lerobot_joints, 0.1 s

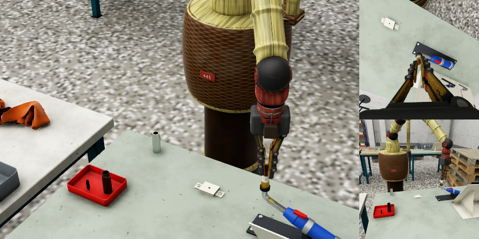R joints -37 44 20 67 0 48 7, 607 434 221, 0 0 -100, -50 86 0, 8. Torso joints 455. Base. Camera 1686 933 1209, -67 -47 -58, -56 83 -3
{"j1.pos": -36.9, "j2.pos": 44.0, "j3.pos": 20.4, "j4.pos": 67.1, "j5.pos": 0.1, "j6.pos": 48.0, "j7.pos": 6.5, "grip.pos": 6, "t1.pos": 455.2, "forward.pos": 0.0, "left.pos": 0.0, "turn_left.pos": 0.0}

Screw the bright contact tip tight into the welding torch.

{"j1.pos": -36.6, "j2.pos": 43.6, "j3.pos": 20.7, "j4.pos": 67.4, "j5.pos": 0.0, "j6.pos": 47.9, "j7.pos": 38.7, "grip.pos": 0, "t1.pos": 455.3, "forward.pos": 0.0, "left.pos": 0.0, "turn_left.pos": 0.0}
